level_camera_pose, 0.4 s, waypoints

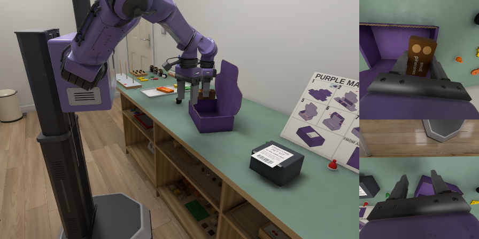R 33 292 832, 0 100 0, -65 0 76, 60. L 129 347 1083, 0 100 0, -3 0 100, 54. Base. Camera 1274, 1 42 91, 100 -1 0
R508573458500600500435500576060 L532587521500600500497500600054 B500500500

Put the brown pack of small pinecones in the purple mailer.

L541588494500600500482500598051
